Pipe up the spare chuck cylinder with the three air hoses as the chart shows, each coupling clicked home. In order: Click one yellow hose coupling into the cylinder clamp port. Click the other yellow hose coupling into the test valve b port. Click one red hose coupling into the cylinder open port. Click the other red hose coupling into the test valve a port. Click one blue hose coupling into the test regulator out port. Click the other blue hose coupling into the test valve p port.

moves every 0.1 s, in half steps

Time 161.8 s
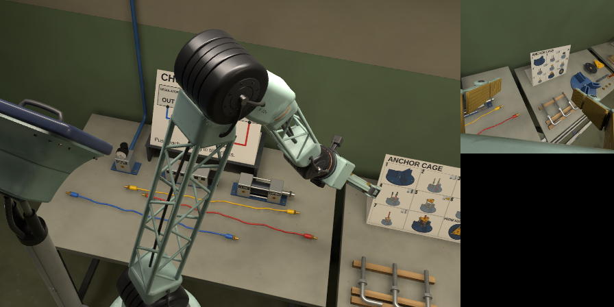C550 R606789473556572540568486428176e503631399

hold
R500496500
R500484500e500484500
R500470500e503468501
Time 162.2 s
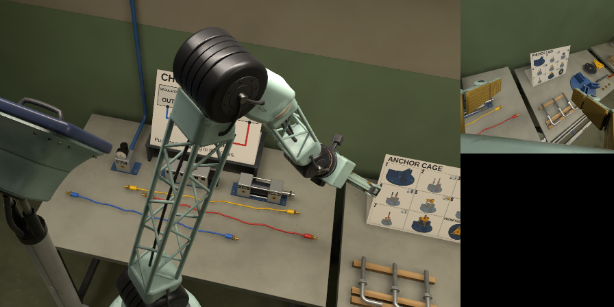C550 R606786473557572540568486428176e502630399

R500456500e500458500
R500448500e493454494
R500448500e494454496
R500454500e497456499
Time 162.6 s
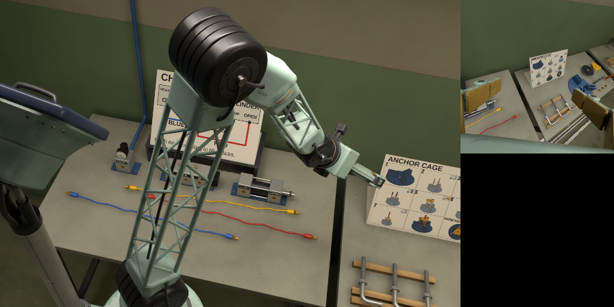C550 R606775473556572540568486428176e501620398

R501460502e501458502
R500458500e500458500
R500460500e500460500
R500462500e500460500
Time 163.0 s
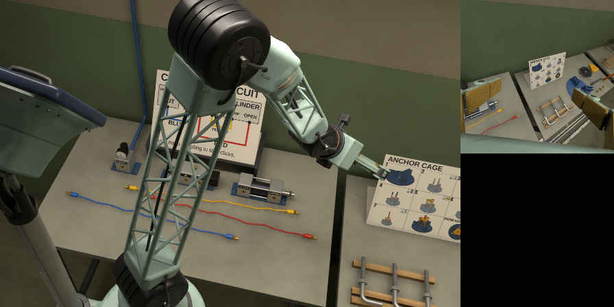C550 R606766473556572540568486428176e501611398

R500462500e503460501
R500464500e506460504
R500474500e512464508
hold
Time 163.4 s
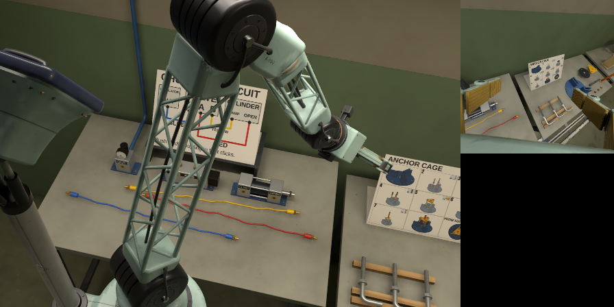C550 R606760473556572540568486428176e503603399

hold
hold
hold
hold
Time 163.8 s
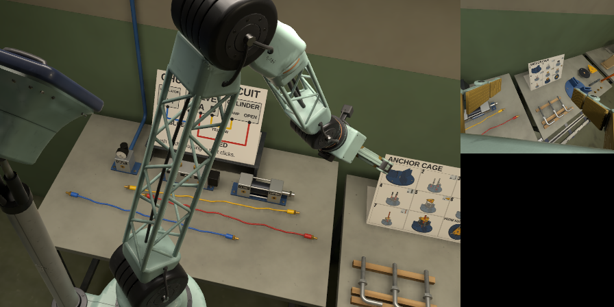C550 R606760473556572540568486428176e503603400

B500501500
B500508500
B500520500
B500534500
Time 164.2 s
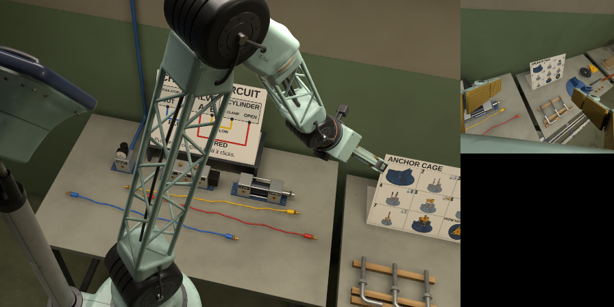C550 R601760474556572540569487428176e500603400

B500546500
B500553500
B500556500
B500553500
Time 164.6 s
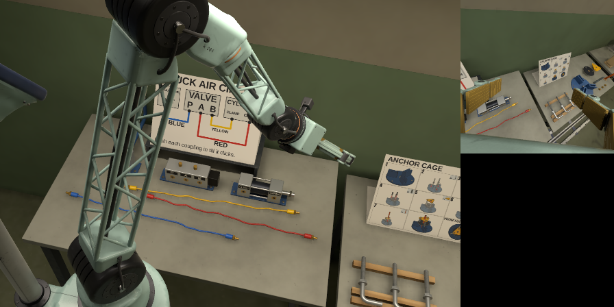C550 R578760479556572540568486428176e478602405

B500546500
B500536500
B500523500
hold
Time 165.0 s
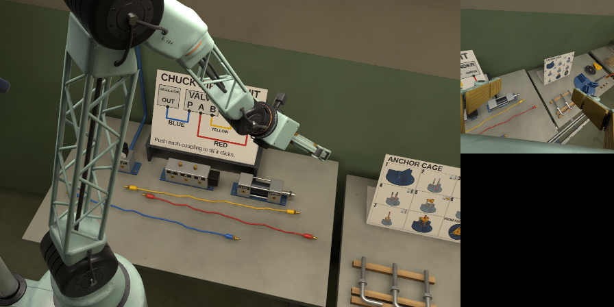C550 R564760481557572540568486428176e462603408

hold
hold
hold
hold
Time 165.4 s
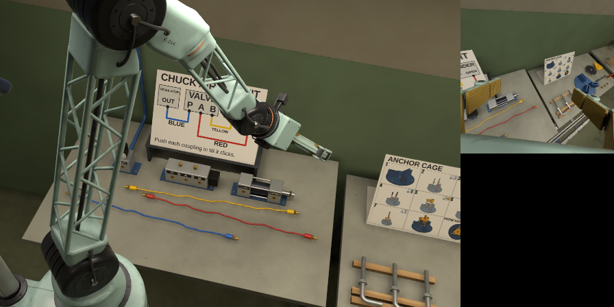C550 R565760481556572540568486428176e462603408

hold
hold
hold
hold
R500502500500500500460
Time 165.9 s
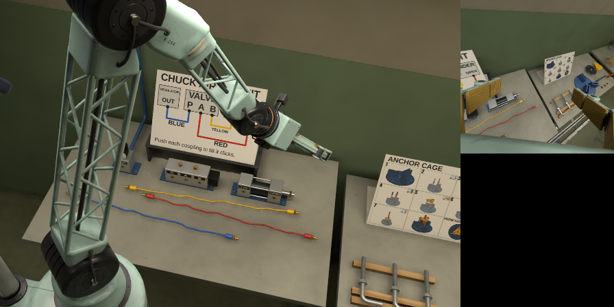C550 R565760481556572540568486428176e462602408

R501514502493494499460
R502530506486488497460
R504546509481482495460
R505556511476476495460
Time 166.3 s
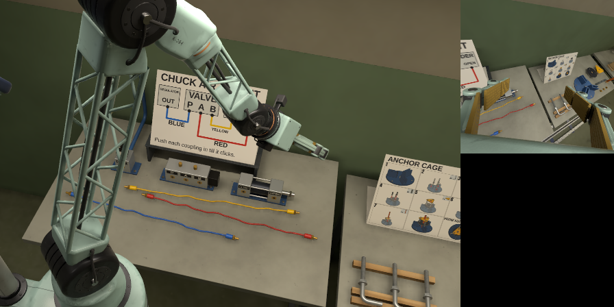C550 R566766482555575538574479436138e467604412

R505562511474474496460
R505562511472474496460
R502562510474474496460
R502560510474472496460
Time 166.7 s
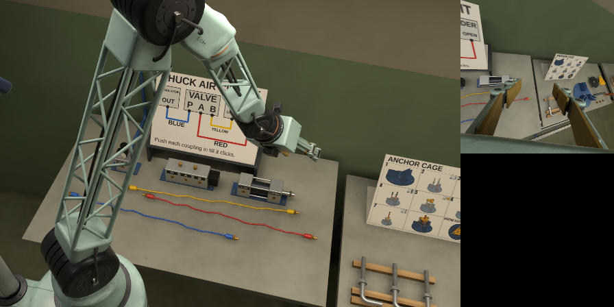C550 R566779485550580533583465458080e477610421

R504562509475472497460
R504562509475472497465
R504562509477472497500
R505560511477472497500
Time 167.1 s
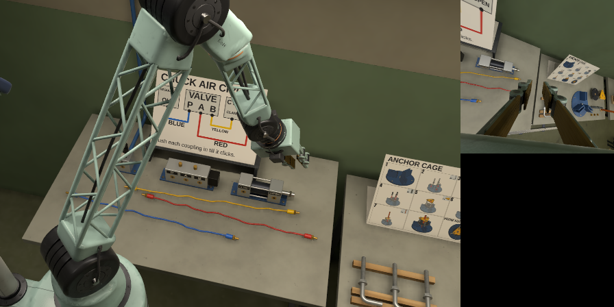C550 R567793487546584528589457484031e487616430

R505562511477470497500
R503562512478470499500
R505562511478470499500
R505562511480470498500
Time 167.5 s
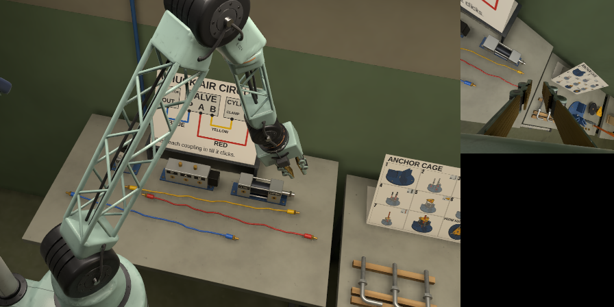C550 R569807489542588523588455512030e497624440

R502562510480470500500
R504562509480468500500
R505562511480468500500
R505564511480468500500
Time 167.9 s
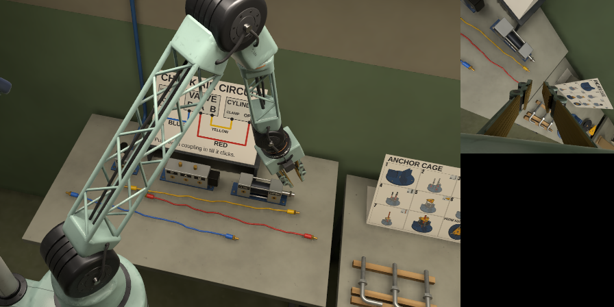C550 R569821492537591519582459539030e505634448

R505562511482468499500
R505562511482468499500
R505562511482468499500
R503564512483466501500
